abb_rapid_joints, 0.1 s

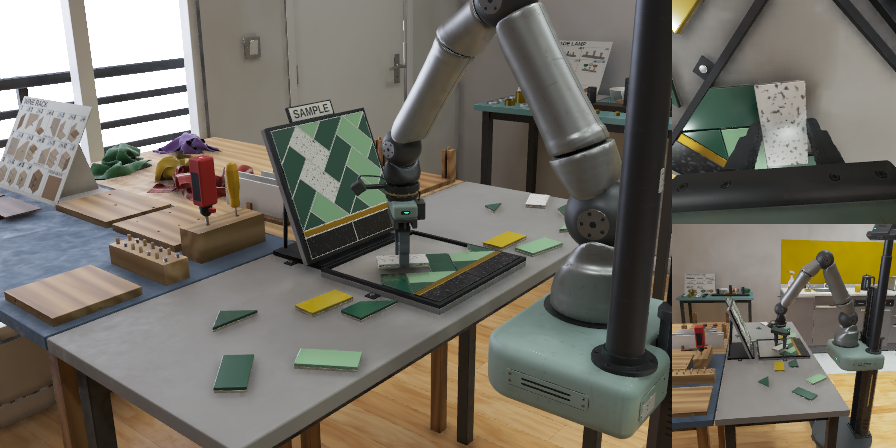R joints -8 22 -11 124 7 34 -52, 450 -12 50, 0 0 -100, 69 -72 0, 50. Torso joints 522. Base. Camera -408 1122 581, 64 -70 -31, -74 -67 -3
MoveAbsJ [-7.8,22.2,-10.9,124.1,7.3,34.2,-52.3], vmax, fine, tool0;
g_MoveTo 50.1;
Set_torso [521.8];
Set_base [0.0,0.0,0.0];

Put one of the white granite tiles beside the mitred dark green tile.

MoveAbsJ [-7.5,23.2,-10.6,124.3,7.7,33.0,-52.6], vmax, fine, tool0;
g_MoveTo 40.0;
Set_base [0.0,0.2,0.0];
